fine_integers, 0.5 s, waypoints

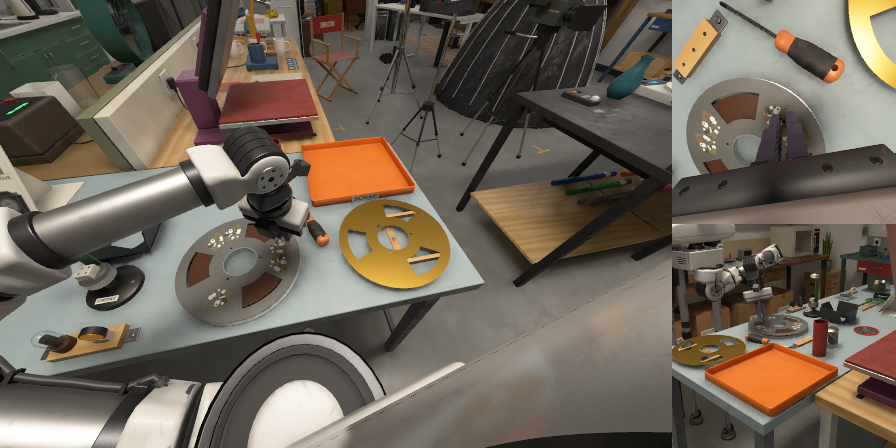R 561 -31 73, 24 -3 -97, -61 -78 -12, 8. Base. Camera 242 -28 455, 61 -23 -76, -36 -93 0
56140,-3069,7317,-28976,10208,-3681,808,0,0,0

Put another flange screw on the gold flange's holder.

52956,-15721,7082,-29659,10409,-3195,632,-11,22,1
